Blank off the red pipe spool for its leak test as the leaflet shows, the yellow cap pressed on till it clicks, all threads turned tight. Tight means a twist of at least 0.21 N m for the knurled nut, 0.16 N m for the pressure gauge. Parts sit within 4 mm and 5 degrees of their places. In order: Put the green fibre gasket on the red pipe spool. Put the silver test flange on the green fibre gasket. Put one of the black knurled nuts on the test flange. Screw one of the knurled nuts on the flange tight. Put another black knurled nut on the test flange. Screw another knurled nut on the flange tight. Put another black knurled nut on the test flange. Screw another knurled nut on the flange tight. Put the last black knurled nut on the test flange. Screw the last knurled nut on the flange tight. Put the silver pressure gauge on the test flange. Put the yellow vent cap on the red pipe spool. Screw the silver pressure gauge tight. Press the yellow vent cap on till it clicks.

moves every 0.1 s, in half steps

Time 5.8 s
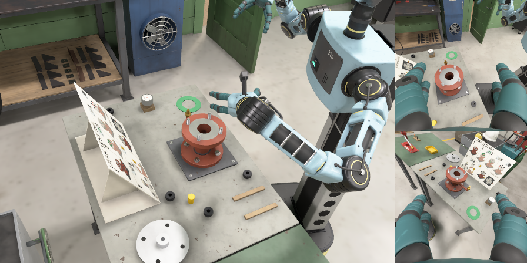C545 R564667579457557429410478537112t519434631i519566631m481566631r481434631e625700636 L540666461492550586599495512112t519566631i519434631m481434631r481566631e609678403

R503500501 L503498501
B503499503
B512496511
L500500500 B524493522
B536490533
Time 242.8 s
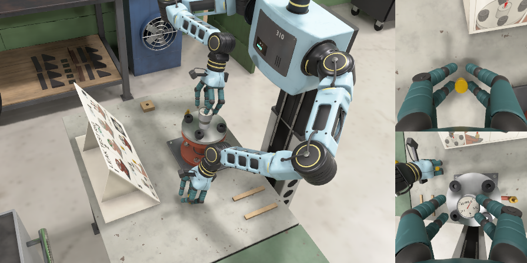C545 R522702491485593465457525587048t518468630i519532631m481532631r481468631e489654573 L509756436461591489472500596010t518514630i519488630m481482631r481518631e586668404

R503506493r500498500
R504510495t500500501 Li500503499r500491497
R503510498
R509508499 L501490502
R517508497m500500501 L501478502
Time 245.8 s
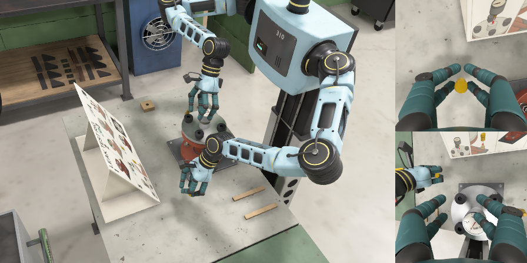C545 R517703486483591461456528585049t518467631i519533631m481530631r481467631e489655573 L509745436461591489472500596004t518512629i519492628m481482631r481518631e588664402

R538506547m500512502
R554508523
R558508499m500513501
R550508474
R535508457m500513501
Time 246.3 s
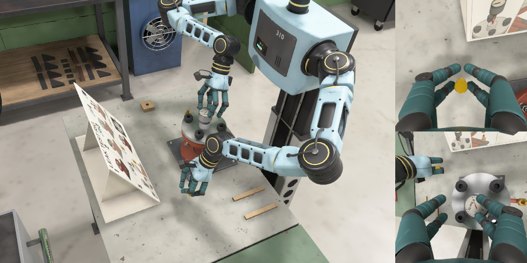C545 R526703487482591461456528585049t518467631i519533631m481534631r481467631e489656571 L509745436461591489472500596004t518512629i519492628m481482631r481518631e588664402

R511510449m500512501
R486510450
R458512462m500506501
R442510482m500505501
R439510512m500506501
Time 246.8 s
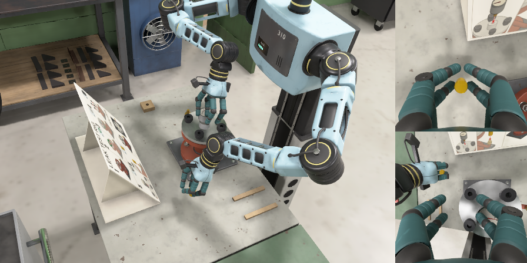C545 R522703480483591463456527586049t518467631i519533631m481534631r481467631e489656564 L509745436461591489472499596004t518512629i519492628m481482631r481518631e588664402

R450510537m500507501e498490565
R475508555
R502508560
R530506552
R550508535m500512501
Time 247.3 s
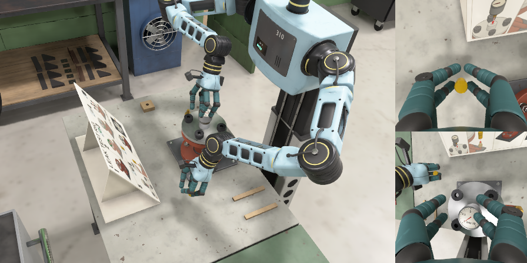C545 R518703488483591461456528585049t518467631i519533631m481531631r481467631e489655575 L509745436461591489472500596004t518512629i519492628m481482631r481518631e588664402

R559508508
R556508484m500512501
R540508462m500513501
R521508450
R495508449
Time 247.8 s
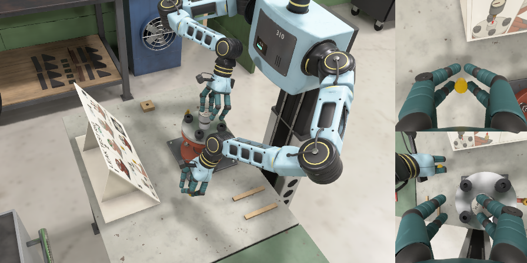C545 R527703484483591462456527585049t518467631i519533631m481537631r481467631e489657566 L509745436461591489472500596004t518512629i519492628m481482631r481518631e588664402

R470510455
R448510476m500505502
R437510501m500505502
R445510529
R464508548
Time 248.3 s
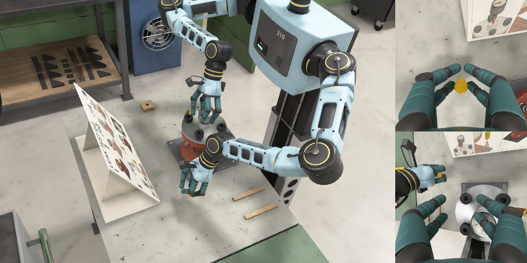C545 R518704482483591462456528586049t518467631i519533631m481530631r481467631e489656568 L509745436461591489472499596004t518512629i519492628m481482631r481518631e588664402

R493508558
R518508557
R542508538m500513501
R553508517m500514501
R544504503
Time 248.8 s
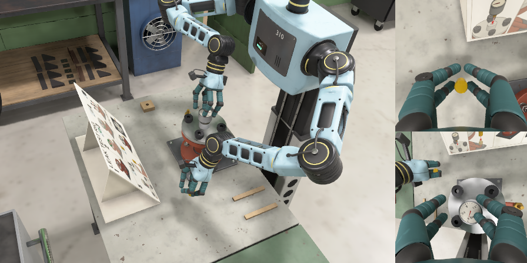C545 R522704489482590461456528585049t518467631i519533631m481533631r481467631e489656575 L509745436461591489472500596004t518512629i519492628m481482631r481518631e588664402

R528500499m500513501
R514494501m500511500
R508490502
Rm500506500
Rm500498500
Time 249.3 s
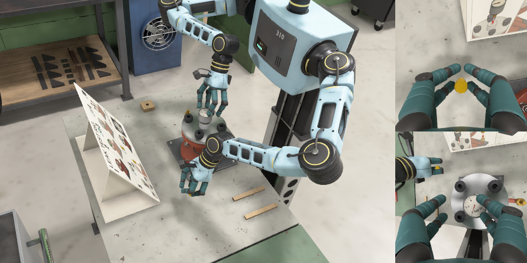C545 R524702489483591461456528585049t518467631i519533631m481543632r481467631e489656572 L509745436461591489472500596004t518512629i519492628m481482631r481518631e588664402

Rm500492500
Rm500491499
Rm500493499
hold
R500500504508500498500
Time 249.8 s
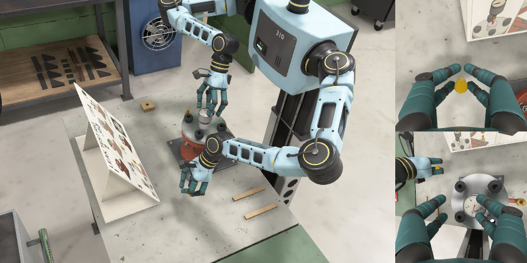C545 R524702489483591461456528585049t518467631i519533631m481534631r481467631e489656572 L509745436461591489472500596004t518512629i519492628m481482631r481518631e588664402

R496504509523500491500
R492508514536500485500
R492512517542500481500
R492514517544500480500
R494518513544500480500
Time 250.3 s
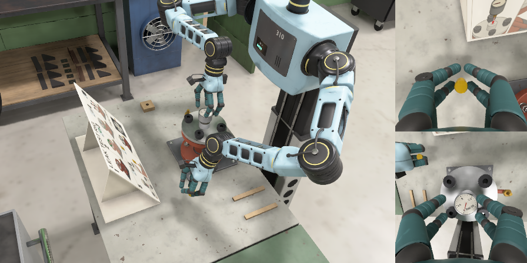C545 R523704492493599485458511590049t518467631i519533631m481533631r481467631e489655568 L509745436461591489472500596004t518512629i519492628m481482631r481518631e588664402

R496520509539500483500
R499524506526500489500
R500524504515500493500
R502526503
R502526503
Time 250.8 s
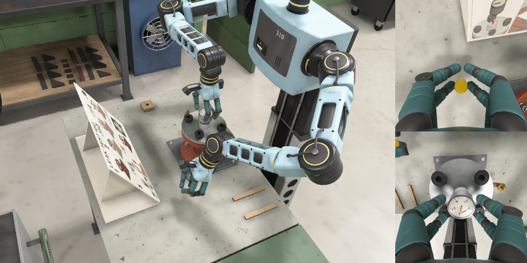C545 R522709493500600500459500591049t518467631i519533631m481533631r481467631e490656562 L509745436461591489472500596004t518512629i519492628m481482631r481518631e588664402

R501528502
R501522502
R501514502
hold
hold
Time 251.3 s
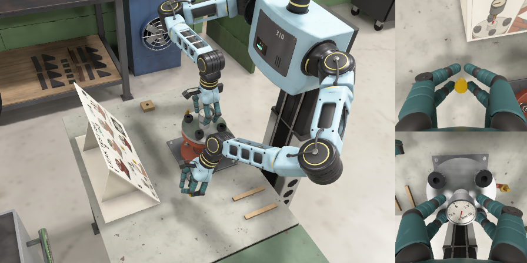C545 R522713493501600500459500591049t518467631i519533631m481533631r481467631e490658562 L509745436461591489472500596004t518512629i519492628m481482631r481518631e588664402

hold
Rt500506500i500494500m500494500r500506500
Rt500502500i500498500m500498500r500502500
Rt500506499i500492499m500492499r500508499
Rt500505500i500495500m500495500r500505500
Rt500505500
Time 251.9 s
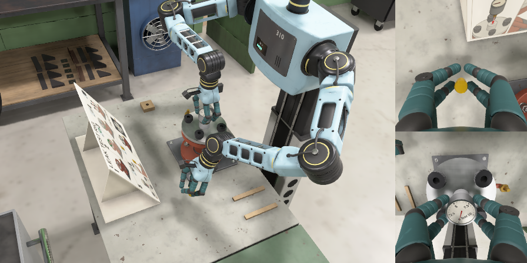C545 R522713493500600500459500591037t518474631i519527631m481527631r481473630e490658562 L509745436461591489472500596004t518512629i519492628m481482631r481518631e588664402

Rt500504501i500500501m500496501r500504501
Rt500499499i500501500m500496500r500504500
Rt500503499i500496499m500496499
Rt500508498i500488497m500490497r500509498
Rt500510498i500485497m500488497r500511497
R501500502500502500500i500487497m500488497r500511497
R501500502500514500500
R501500502500528500500
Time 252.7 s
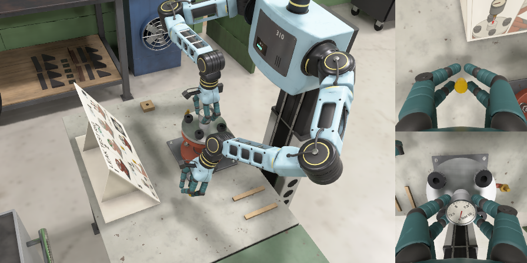C545 R522713493501600500460500592032t519476631i519525631m481524631r481476631e490658562 L509745436461591489472500596004t518512629i519492628m481482631r481518631e588664402

R501500502500538500500m500488497r500511497
R501498502501542502500t500510497i500486496m500486496r500513496
R501498502501544502500t500511497i500484495m500484495r500515495e499500498
R501500502500546500500i500483495m500483495r500516495
R501498502500546500500
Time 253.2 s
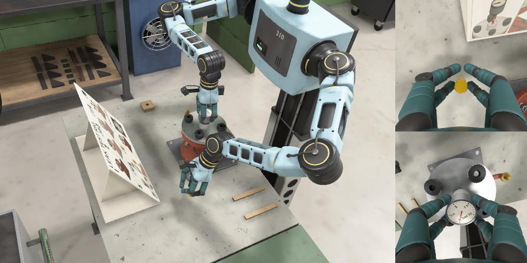C545 R522713493500600501487499599031t519477631i519524631m481524631r481477630e490658562 L509745436461591489472500596004t518512629i519492628m481482631r481518631e588664402

R502498503500544500500
R501498502500532500500
hold
hold
hold
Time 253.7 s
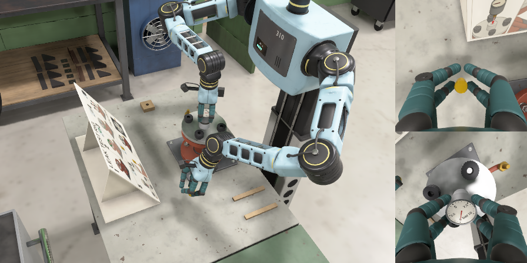C545 R522713493500600501506499600031t519477631i519524631m481523631r481477630e490659562 L509745436461591489472500596004t518512629i519492628m481482631r481518631e588664402

hold
hold
R501498502498486501500t500508498i500487497m500488497r500511497
R501496502498474501500t500503499i500496499m500496499r500504499
R501476502498474501500t500499500i500501500m500501500r500499500
R495452503t500496500i500503500m500504500r500497500 L499496503
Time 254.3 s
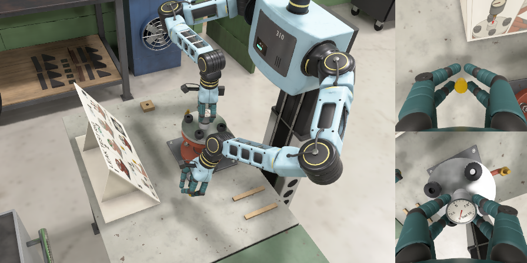C545 R522712493500600500494500600035t520475631i519526631m481525631r481476631e490658562 L509745436461591489472500596004t518512629i519492628m481482631r481518631e588664402

R469434503491500505500t499495500i500504500m500505500r500496500 L488486512499504498500
R439434507484510512500t499483500i500517500m500516500r500483500 L475472525497510499500
R408448519470522521500t499479501i500521500m500522500r500476500 L455454546497518499500e452484513
R389462533458528528500t500483500i500517500m500518500r500481500 L439438565500526500500e440478518
R380476550455536530500t500491500 L433428586500534500500e430476524
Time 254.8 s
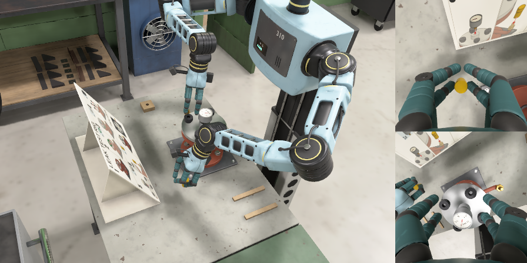C545 R507701495488598484504517598075t519454631i519546632m481546631r481454631e489653573 L501737443460591493483500598004t518512629i519492628m481482631r481518631e582662403

R381484561458540528500 L436426598500540500500e430474527
R384490571472546519500 L445428606500544500500
R388494578484548512500 L454432613500548500500
R395500585493550504500 L466438617501552502500
R403508595498550501500 L474444622501554502500
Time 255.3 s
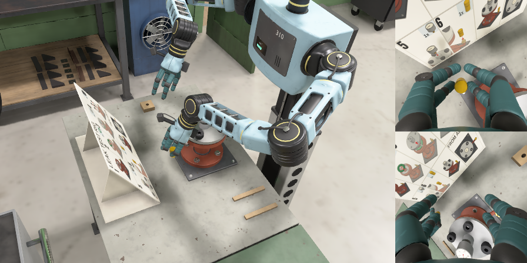C545 R483699510470592475532534588079t519452631i519547631m481548631r481452631e494651598 L491724465460591505515501599004t518512629i519492628m481482631r481518631e568657410

R414516604499550498500 L486450626503556501500
R426522613502550499500 L496456631502556499500
R443530622503548498500 L505464635502556499500
R460538626505546497500 L514470634500554500500
R477544624505542497500 L524478635501552502500
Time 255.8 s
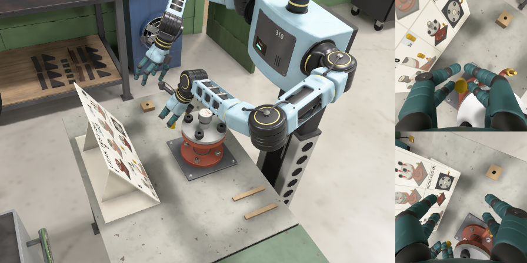C545 R470704531466593486558533575079t519452631i519547631m481548631r481452631e504649614 L490716490465592519548500588004t518512629i519492628m481482631r481518631e557655420

R494544616503534501500 L532486633501550502500
R505538596499526503500 L543496631503548501500
R511530571498516504500 L551504626502544499500
R509518541 L560518618502540499500
R507508519 L564530604500534500500
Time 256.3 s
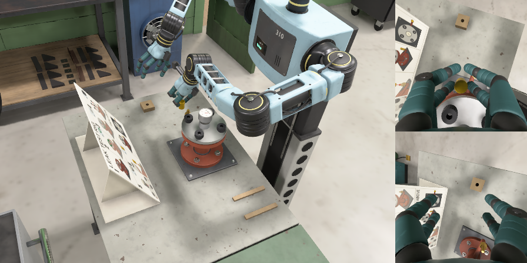C545 R469712551463592491570534563079t519452631i519548631m481548631r481452631e516645625 L500717519474592530576500565004t518512629i519492628m481482631r481518631e548656433

L554542573501524502500
L539546541503514501500
L522536517
L512522504502502499500
hold
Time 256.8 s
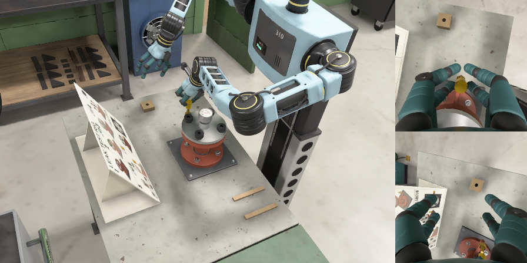C545 R469712551463593492570534563079t519452631i519548631m481548631r481452631e516645626 L506724527476591533581500559004t518512629i519492628m481482631r481518631e547660438

hold
hold
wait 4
R505498497 L503500498
R504498495 L505500497
hold
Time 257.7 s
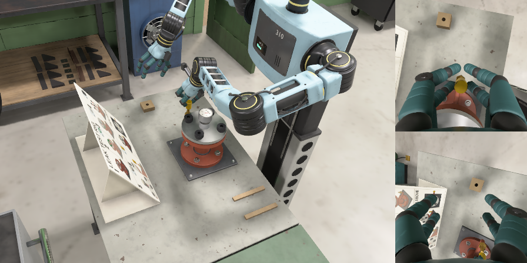C545 R470712551463593492570534563079t519452631i519548631m481548631r481452631e516645625 L506724527476591533581500559004t518512629i519492628m481482631r481518631e547660438

hold
hold
L502498499
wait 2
L503500498501500502500
L502504496
L502508496
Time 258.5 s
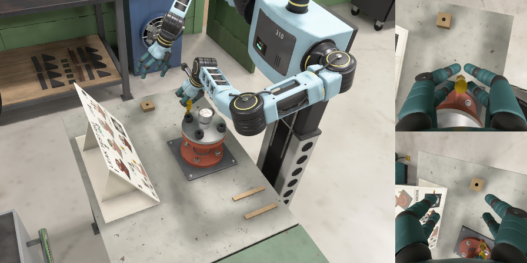C545 R470712551463593492570534563079t519452631i519548631m481548631r481452631e516645625 L506724526476591533581500559004t518512629i519492628m481482631r481518631e547661438

L502510499501500502500
L502512499
L503512501
L503512501
L503512501
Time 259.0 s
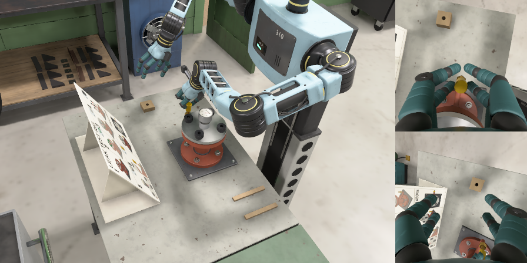C545 R470712551463593492570534563079t519452631i519548631m481548631r481452631e516645625 L506727526475591534581500559004t518512629i519492628m481482631r481518631e547662438

L503512498
L503512498
L503512498
L503510498
L502508499
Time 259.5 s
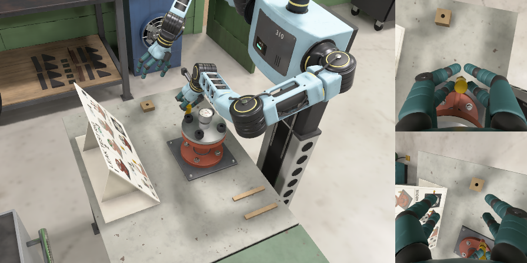C545 R470712551463593492570534563079t519452631i519548631m481548631r481452631e516645625 L506730526475591534581500559004t518512629i519492628m481482631r481518631e548663438

hold
hold
hold
L504498500
hold
Lt500501500i500498500m500508497r500493497
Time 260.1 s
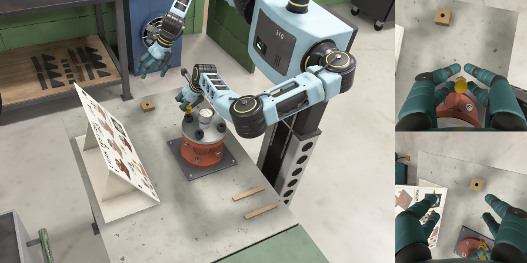C545 R470712551463593492570534563079t519452631i519548631m481548631r481452631e516645625 L506730526475591534581500559004t518512629i519492628m481482631r481518631e548663439

L503496498t500505501i500493502m500502499r500498499
L503488498t500510502i500486503m500496500r500504500
L503474498t500511502i500486503m500494500r500506501
L502466499m500494500r500506500
L502466499r500504500
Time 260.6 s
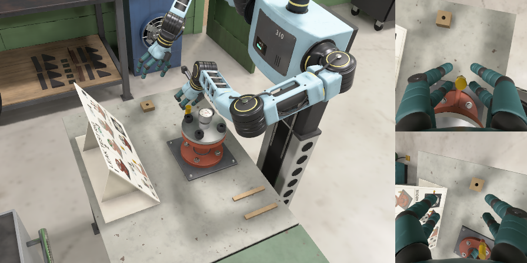C545 R470712551463593492570534563079t519452631i519548631m481548631r481452631e516645625 L506726526475591534581500559030t518523631i519478631m481477631r481523631e548662438

L503476501m500498500
L503486501
hold
hold
hold
Lt500495500i500506500m500505500r500496500
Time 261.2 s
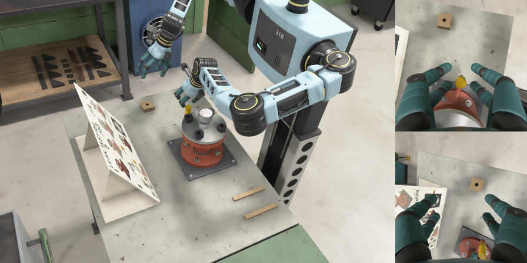C545 R470712551463593492570534563079t519452631i519548631m481548631r481452631e516645625 L506724526475591534581500559032t518524631i519477631m481476631r481524631e547661438

hold
Lt500495500i500506500m500505500r500496500
Lt500495500i500506500m500505500r500496500
Lt500495500i500506500m500505500r500496500
Lt500495500i500506500m500505500r500496500
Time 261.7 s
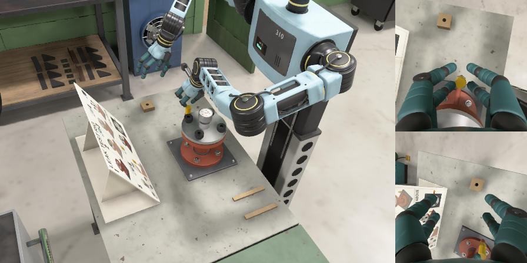C545 R470712551463593492570534563079t519452631i519548631m481548631r481452631e516645625 L506724526475591534581500559014t518516631i519486631m481483631r481518631e547661438

Lt500495500i500506500m500505500r500496500
Lt500495500i500506500m500505500r500496500
Lt500495500i500506500m500505500r500496500
Lt500495500i500506500m500505500r500496500
Lt500495500m500505500r500496500
